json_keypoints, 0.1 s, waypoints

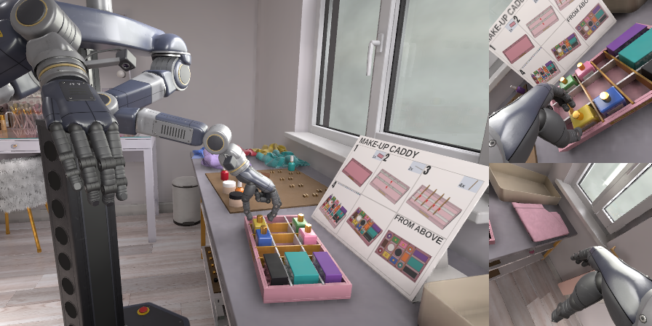R 401 -332 1013, 0 0 -100, 94 -34 0, 96, tips 15 -12 123, 21 106 124, 4 106 125, -13 107 122, -28 104 102. L 452 113 807, 0 1 -100, -85 -53 -1, 40, tips 15 -19 124, 24 -74 125, 6 -75 125, -10 -41 64, -21 -39 58. Base. Camera 762 -610 1143, -43 87 -24, 89 45 2
{"right": {"points": [401.4, -332.3, 1132.6, 346.8, -312.0, 1012.7, 455.8, -351.7, 1012.5], "thumb": [15.0, -12.0, 123.1], "index": [21.1, 105.6, 124.2], "middle": [4.0, 106.3, 125.3], "ring": [-12.5, 106.7, 121.6], "little": [-28.1, 104.4, 102.2]}, "left": {"points": [451.9, 111.5, 927.2, 426.6, 96.9, 807.1, 477.6, 128.5, 807.4], "thumb": [15.1, -19.5, 124.1], "index": [23.7, -74.3, 125.1], "middle": [5.9, -74.6, 125.4], "ring": [-10.3, -40.7, 64.4], "little": [-21.3, -39.0, 58.2]}, "base": [0.0, 0.0, 0.000]}

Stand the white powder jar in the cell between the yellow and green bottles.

{"right": {"points": [401.6, -331.3, 1132.5, 346.7, -311.8, 1012.6, 456.2, -350.1, 1012.4]}, "left": {"points": [421.3, 174.3, 937.2, 393.9, 161.2, 817.3, 447.1, 189.1, 817.2], "thumb": [15.3, -19.6, 124.1], "index": [23.7, -73.7, 125.1], "middle": [5.9, -74.7, 125.4], "ring": [-10.4, -40.8, 64.8], "little": [-20.8, -39.3, 58.2]}, "base": [-0.2, 0.0, 0.000]}
